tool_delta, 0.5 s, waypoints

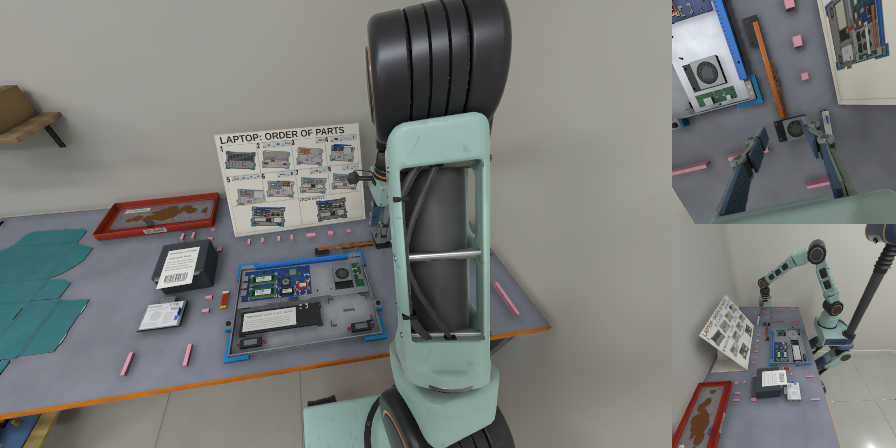R 122 517 519, 0 100 0, -15 0 99, 58. Base. Camera 1384, 0 69 72, 100 0 0

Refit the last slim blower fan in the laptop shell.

R478520525500500501500 B500500500
